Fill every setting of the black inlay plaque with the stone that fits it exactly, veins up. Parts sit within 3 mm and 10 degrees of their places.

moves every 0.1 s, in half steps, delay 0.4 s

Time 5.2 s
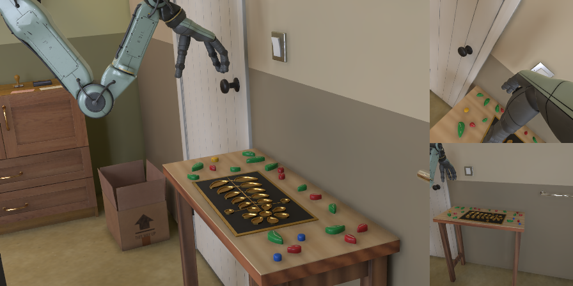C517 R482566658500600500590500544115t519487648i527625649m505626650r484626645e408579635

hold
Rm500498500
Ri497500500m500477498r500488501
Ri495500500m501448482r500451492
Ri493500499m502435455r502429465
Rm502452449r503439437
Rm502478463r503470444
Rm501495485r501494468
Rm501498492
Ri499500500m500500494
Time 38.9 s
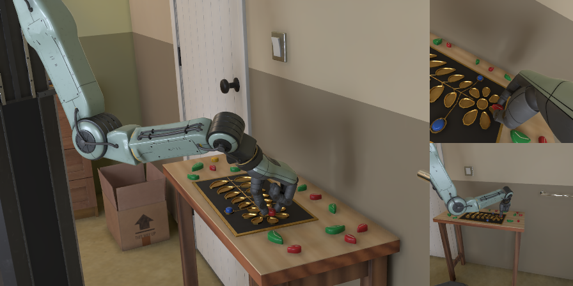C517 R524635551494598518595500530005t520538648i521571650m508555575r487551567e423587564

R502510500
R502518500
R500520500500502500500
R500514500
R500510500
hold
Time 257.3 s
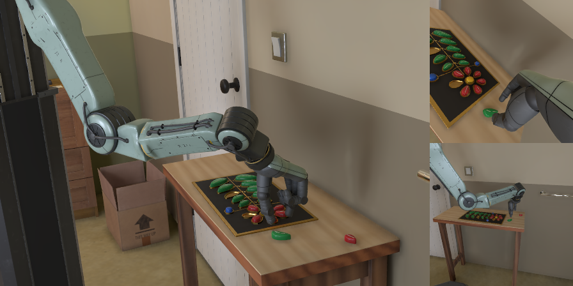C517 R527630531498600503578500562018t519530649i520583651m508552589r487548580e433581553

R500516502498460500500
R500512500498476500500
R500506500500488500500
R500502500500494500500
hold
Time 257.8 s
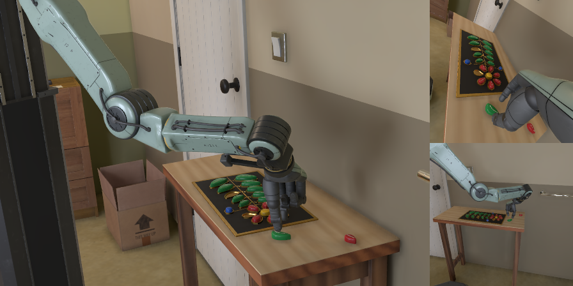C517 R527634531500600501534499594018t519530649i520583651m508552589r487548580e447570545

hold
hold
R498506501
R497512503500498500500
R495520503500496500500
R498524501
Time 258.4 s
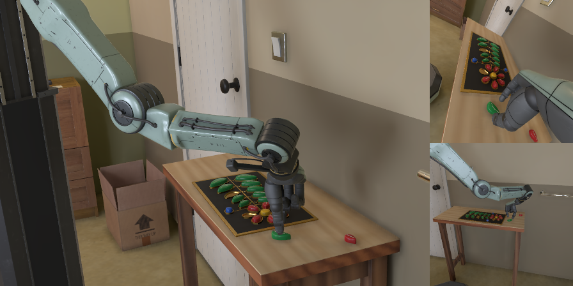C517 R527635531500600500525500597018t519530649i520583651m508552589r487548580e451567543

R498522501
R500514500
R500506500
hold
Ri500499499
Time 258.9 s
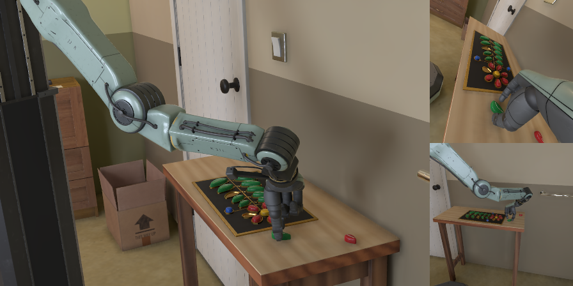C517 R527639532500600500524500597018t519530649i520583651m508552589r487548580e452567543

hold
Rt500502500i500496500
R500502500t500505500
Ri500496500
Rt500504500i501494500
Rt500504500i501494500
Rt500504500i501494500
Rt500504500i501493500
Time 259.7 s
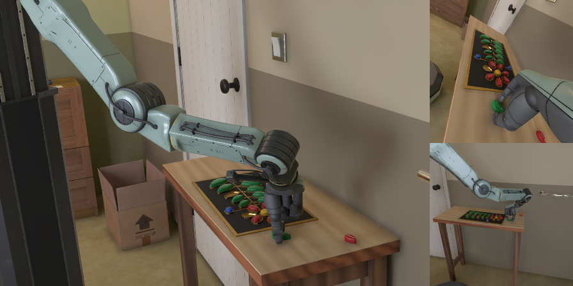C517 R527641532500600500524500597016t519532649i520580650m508552590r487548580e452567543

Rt500504500i501493499
R499504498498498501500t500500499i500496499
Rt500504499i500494498m500500499r500500499
R500504500500500500500t501508497i501491497m500499496r500500496
hold
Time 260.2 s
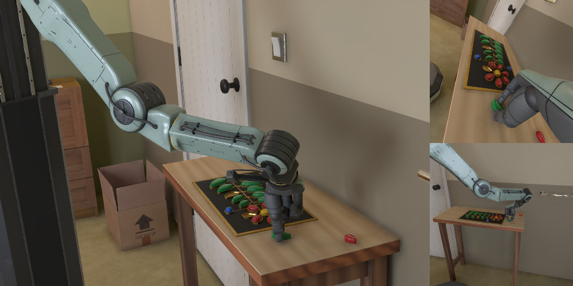C517 R527641532500600501524499597007t520538649i521575651m508552590r487548580e452566543

R499500498m500500496r500500496
R499492498t501508498m500500496r500500497
R500480500t501507499i501494499m500500496r500500497
R500462502t501504499i501496499m500500496r500500497
R497452505500504500500i501497499r500501497
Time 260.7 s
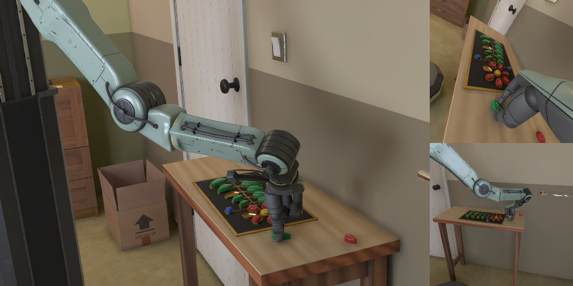C517 R527641532500600500523500597005t519538648i521573650m508552587r487549577e452566543

R493460519500516500500t501504499m500501499r500501499
R488474532500526502500t501505499i500496499
R481488545500536502500t501506499i500495499r500501500
R478496550500544500500t501507499i501494499m500500499r500501499
R474500558500548500500t501508498i501492498m500500498r500501498
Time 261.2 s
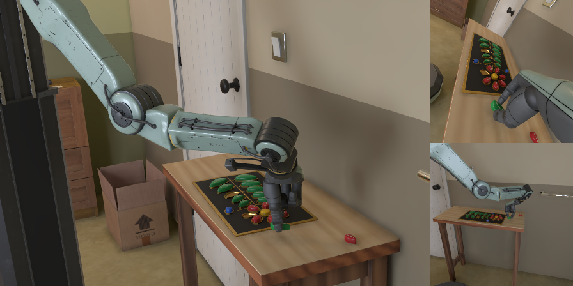C517 R526634532500600500525500597006t519538648i522573650m508552581r487549572e450569544

R472502565500554500500m500500497r500501497
R471502569500558498500m500501497
R471502571500560498500m500501497
R471502571500560500500
R472500567500556500500
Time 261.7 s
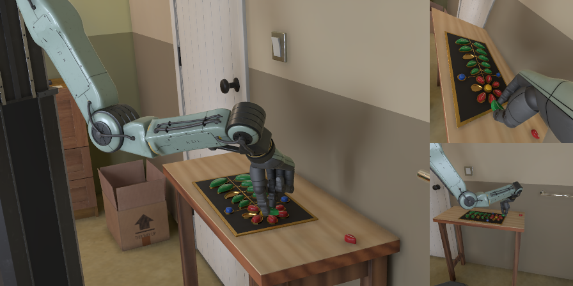C517 R521630544500600499557501582005t520538649i521573651m508553580r487550571e433582557

R473500562502552499500
R476502560502550499500r500501499
R477502556500546500500
R479502553500544500500
R479502553500544500500
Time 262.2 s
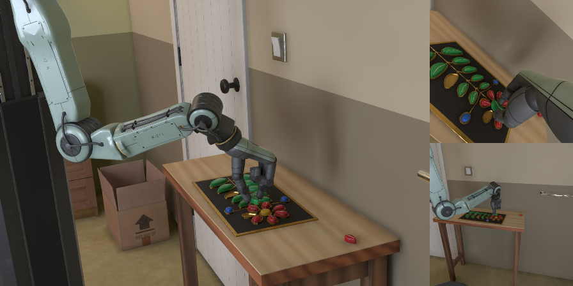C517 R513630563499600499592501538006t520539648i521573651m508554576r487551568e408592573

R477506552500544500500
R477510552502544500500
R479512553502544500500
R479516553500546500500
R479518553500544500500
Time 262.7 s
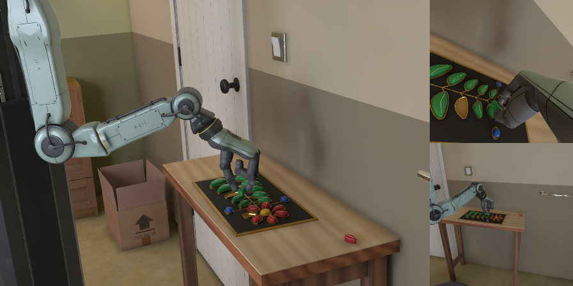C517 R507630579500600499600500494006t520539648i521573651m508554576r487552568e393593578

R485514540500532500500
R493508521500520500500
R496504507
hold
R500500500t501506499i501493498
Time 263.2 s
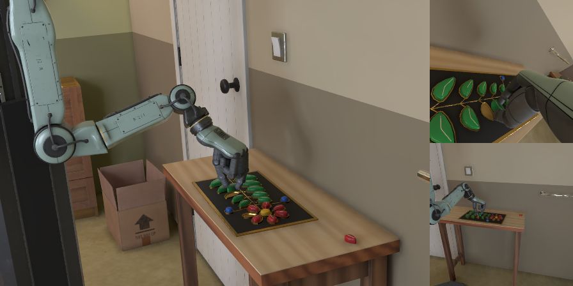C517 R501634594500600499588500453006t520539648i521573651m508554576r487552568e392593577

Rt501504499i501496499m500500501r500499501
R500502500m500499503r500498503
R500504500502504500500m500499504r500498504
R502508500501508502500m500499504
R504516501500508502500
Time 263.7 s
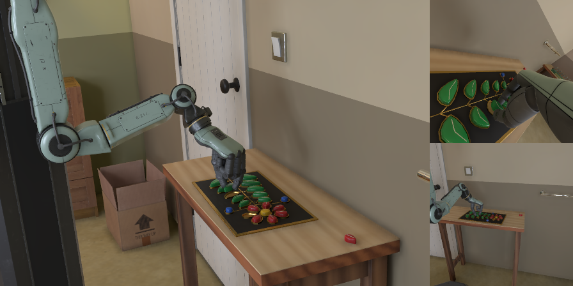C517 R500635597500600499584499445006t520538648i521573650m508554576r487552568e394593578

R504520501500508500500
R502516500
R500510500500502500500
Ri500496499m500500501r500500501
hold
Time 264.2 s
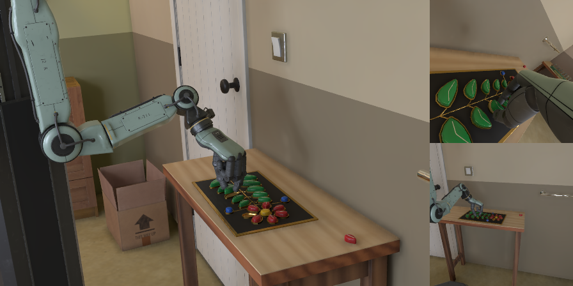C517 R500638597499600500581501442006t520538649i522573651m508553581r487550572e395593579

hold
hold
R498504500t501503499i501497499
Rt500501500i500499500
Rt500499500i500501500
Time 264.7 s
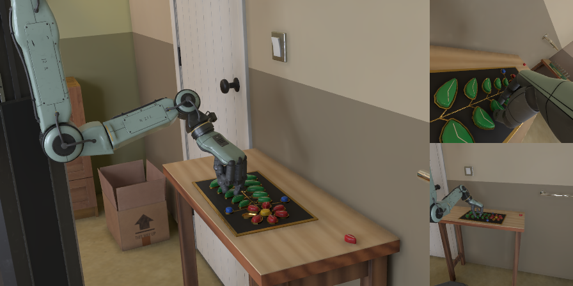C517 R501640597499600500580501440005t520538648i521573651m508553582r487550572e395593579

hold
R498504501t500499500i500501500
R498502501t500499500i500502500
R498494501t500497500i499504500
R500482500t500496500i499507500m500500502r500499502
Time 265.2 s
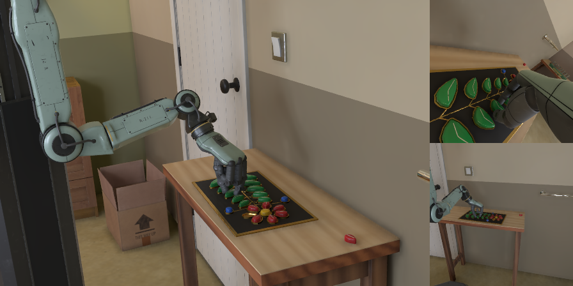C517 R500640597499600500580500440006t520537649i521574651m508553582r487550572e395593579

R502466499m500499504r500499504
R506456493500498500500i500502500m500499504r500499505
R517464479500490502500m500499504r500499505
R533476463498482501500m500500503
R550488444496474501500r500500502
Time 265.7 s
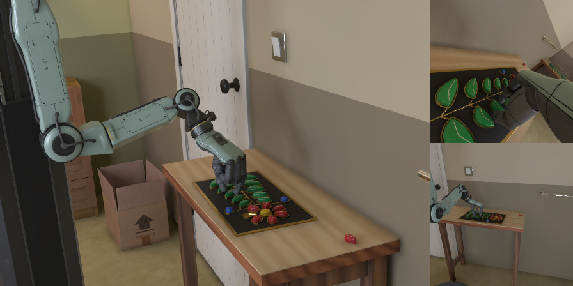C517 R500638597499600500580501440012t519535649i521578650m508553582r487550573e395593579

R564496429496466501500m499501502
R573500416496460501500
R579500410494458501500
R579500408494458501500
R579500408494456499500
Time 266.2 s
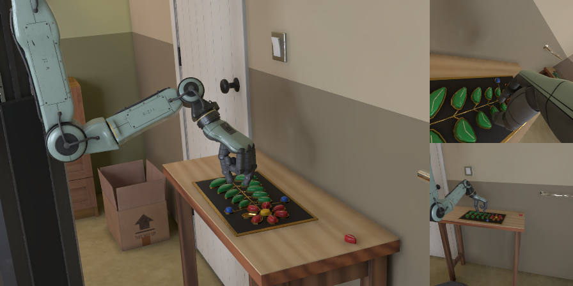C517 R507630589498600498587501451014t519533648i521580651m508552588r487548579e399593579

R579500410495456497500
R579500408495458497500
R579500408492458498500
R578502412492458498500
R568506421495462497500
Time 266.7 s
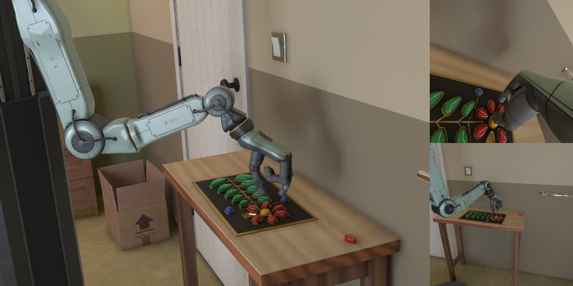C517 R528630564498600492599502489014t519533648i521580651m508552589r487548580e415590576

R557508431497468495500
R551510440497472497500
R545512449497476497500
R539514458497480497500
R533514463499482498500
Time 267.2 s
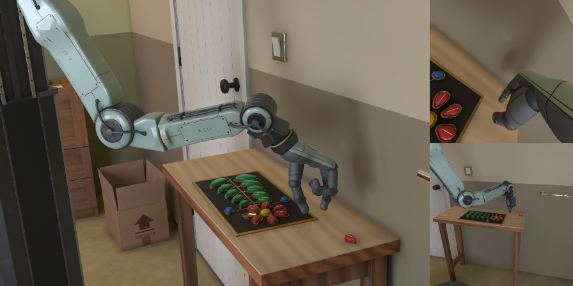C517 R550631540503599487596501528014t519533648i521580651m508552589r487548580e439580562

R525510473499486498500
R514506483499492498500
R506502493
R500500498
hold
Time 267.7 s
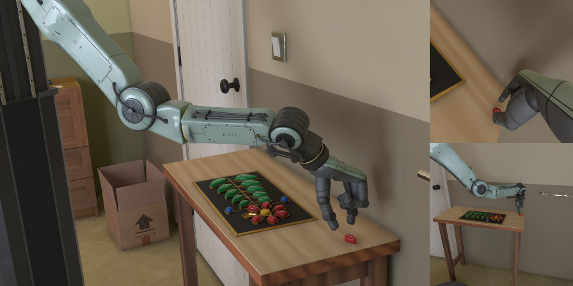C517 R562635526508599486587500549014t519533648i521580651m508552589r487548580e456566549

R500500500
R500502500
R500506502500498500500
R500512502
R500518500
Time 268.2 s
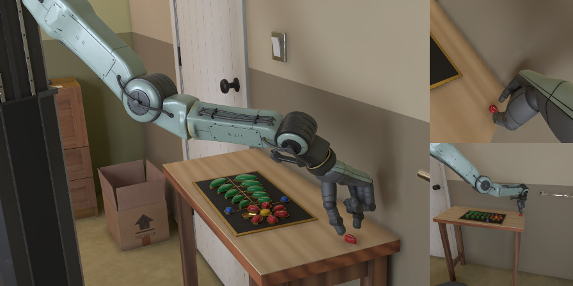C517 R564636523509598485585500552014t519533648i521580651m508552589r487548580e459563547

R500522502
R500518500
R500512500
hold
hold
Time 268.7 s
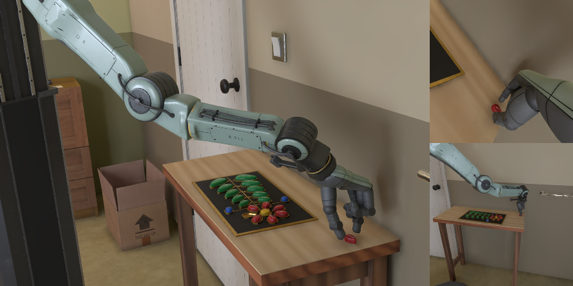C517 R564639523509599485585500553014t519533648i521580651m508552589r487548580e460562547

hold
Ri500498499
Rt500504500i500494499
Ri500494500
Rt500504500i500496500
Rt500504500i500496500
Rt500504500i501494500
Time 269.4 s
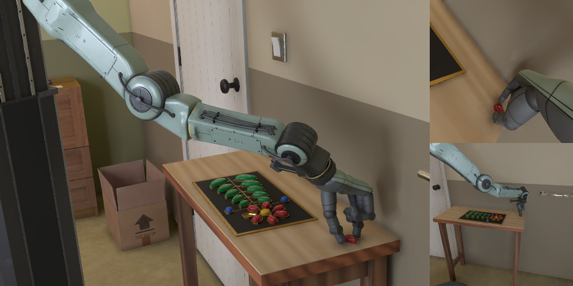C517 R564641523509598486585500553014t519533648i521579650m508552589r487548580e460561546

R500502500
Rt500501500i500498500
Rt501504499i501495498m500500499r500500499
R498504500500500502500t501508498i501492497m500500496r500500496
hold
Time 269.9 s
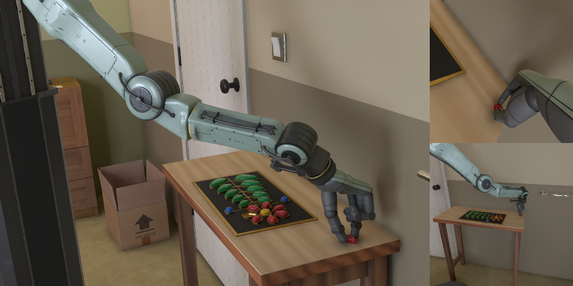C517 R564641524510598486585500553006t520538649i521574651m508552589r487548580e460561546

R500496500t500509498i501492498m500500496r500500496
R500484500m500500496r500500497
R500468500r500500497
R495454503500498500500t501508498m500500496r500500497
R483454510500490500500m500500496r500501497
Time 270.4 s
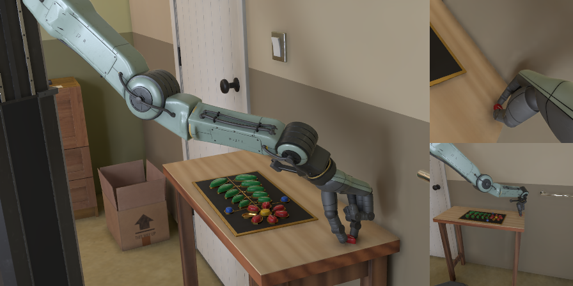C517 R564641524509599485585500553004t520539649i521572650m508553586r487549576e460561546

R468468521500482500500
R449484535500470500500m500500497r500501497
R429496549500460502500m500500497r500501497
R415500558501452502500
R407500563501448502500m500501498r500501498
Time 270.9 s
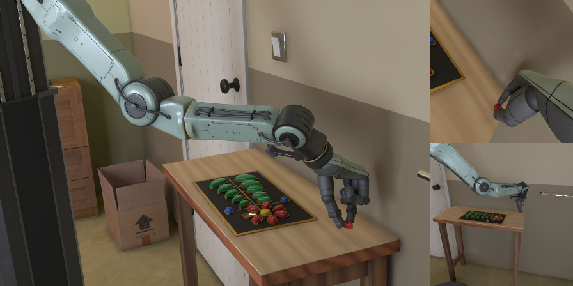C517 R561631525510598486582500557004t519539649i521573650m508553580r487549571e457565548

R405502564501446502500
R405504564501444502500
R407508562501444502500
R409514563501446502500
R417518557503452503500
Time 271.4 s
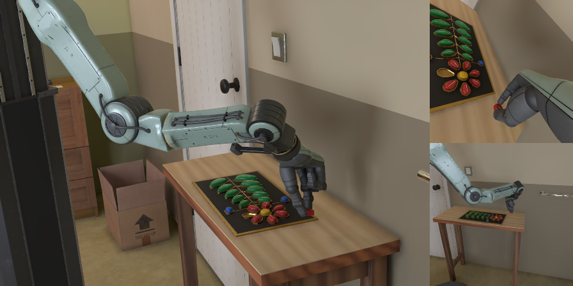C517 R540630540515598490552501586004t519539649i521573650m508554577r487551568e444576553

R427520549501460502500
R449518535501470502500
R468514521501480502500
R485508511501490502500
hold
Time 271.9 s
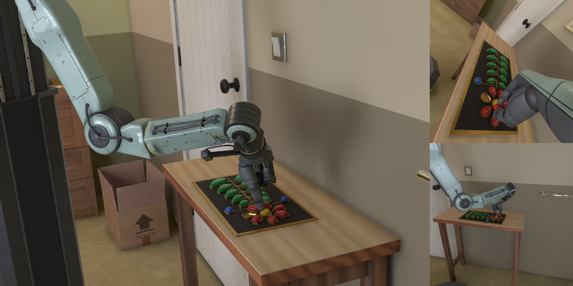C517 R515633557518598498506501600005t519539649i521573650m508554576r487551567e431584561

hold
hold
R500504500500502500500
R500510500500504500500
R500516500502506500500
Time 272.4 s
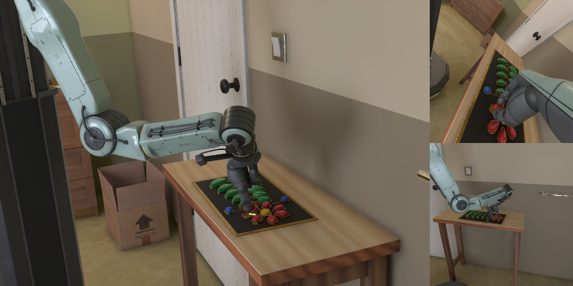C517 R509635561517599501493500600005t519539649i521573650m508554576r487551567e428586563

R502520500
R502518500500502500500
R500512500
hold
hold
R500502500t502506498i501494498r500501500
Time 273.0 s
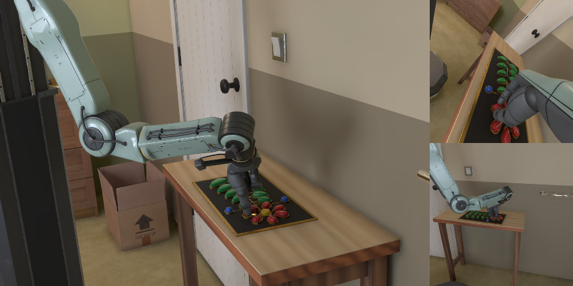C517 R509638561517599501496499600005t519539649i521573650m508554576r487551567e427586563

Rt500502500i500498500r500501500
R500502500t500499500i500501500r500499500
Rr500499500
Rt500499500i500501500
Rt500499500i500501500
R500494502t500497500i499504500
R500484502t500495500i499506500
R502466500500502500500t500497500i499504500m500500502r500499502
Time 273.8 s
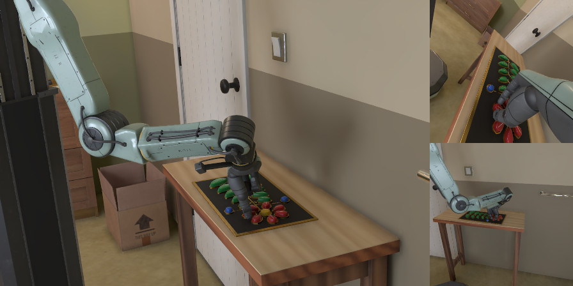C517 R509640561517599501497500600007t519538649i521574650m508554576r487551567e427586563

R502448499500504500500t500499500i500501500m500498505r500499506
R509430498500514502500m500497507r500500508
R517418496501526506500m500499508r500500508
R526414494502538509500r500499506
R534414494504550511500m500500504r500499504
R539420491503556513500m500500503
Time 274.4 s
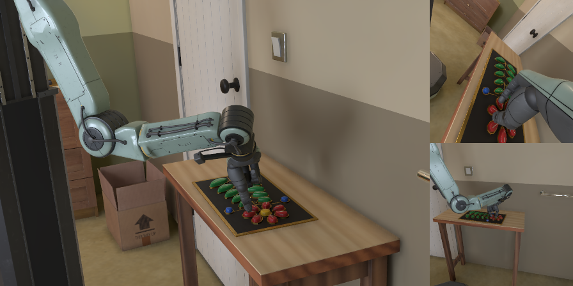C517 R510633561517599500498500600013t519534649i520579651m508553578r487550569e427586563

R539432491505558514500m500500503
R535450492506554510500r500500501
R529468492504544507500m500501502
R520484494503530503500
R511496496502518500500
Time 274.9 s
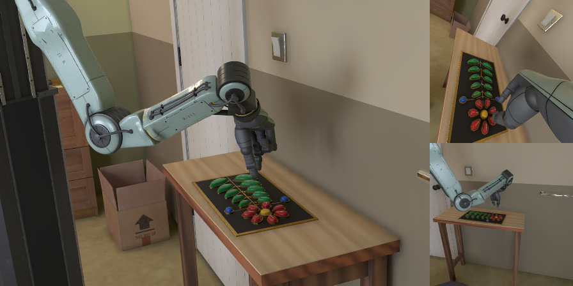C517 R517610559507600497537500593011t519534649i521578650m508551587r487549579e432583561

R504500499502508500500
hold
hold
hold
hold
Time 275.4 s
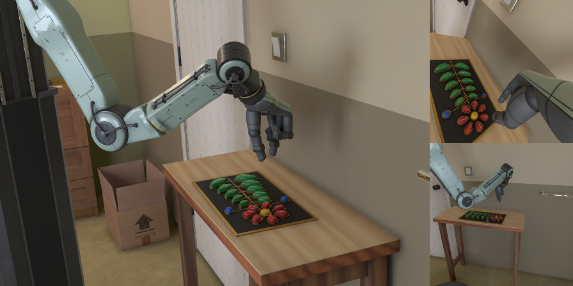C517 R524602558500600500568500573012t519534649i521578650m508552589r487549580e435582561

hold
hold
hold
hold
hold
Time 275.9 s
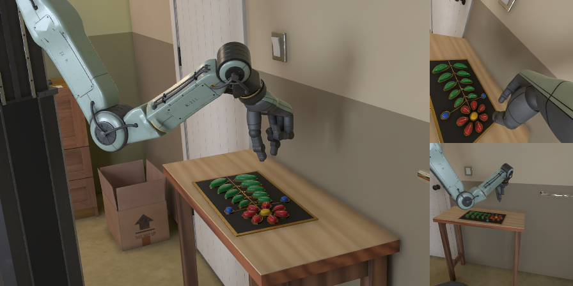C517 R524602558500600500569500573012t519534649i521578650m508552589r487549580e435582561

hold
hold
hold
hold
hold
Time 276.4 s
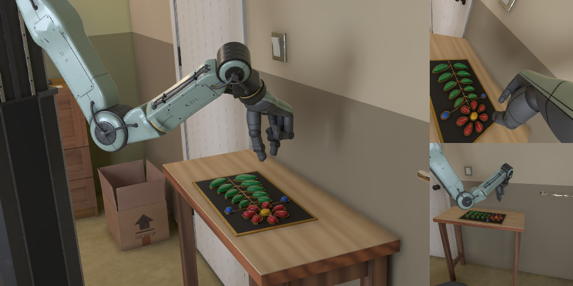C517 R524602558500600500569500573012t519534649i521578650m508552589r487549580e435582561

done
